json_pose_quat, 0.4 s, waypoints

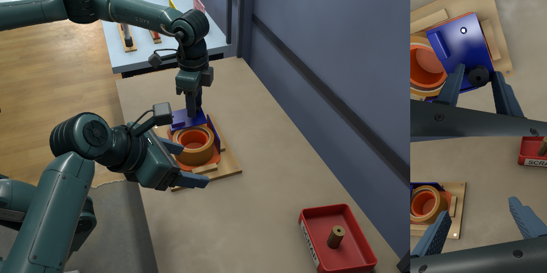R 475 -218 169, 71 16 -69, 22 -98 0, 80. L 560 28 90, -1 0 -100, 56 83 0, 39. Base. Camera 391 -605 617, 21 69 -69, 95 -32 -3
{"right": {"position": [0.475, -0.218, 0.169], "rotation": [0.044, -0.914, -0.101, -0.392], "gripper": 0.080}, "left": {"position": [0.560, 0.028, 0.090], "rotation": [0.006, -0.295, -0.956, 0.000], "gripper": 0.039}, "base": [0.000, 0.000, 0.000]}

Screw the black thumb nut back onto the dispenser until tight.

{"left": {"position": [0.559, 0.028, 0.090], "rotation": [0.004, -0.040, -0.999, -0.002]}}
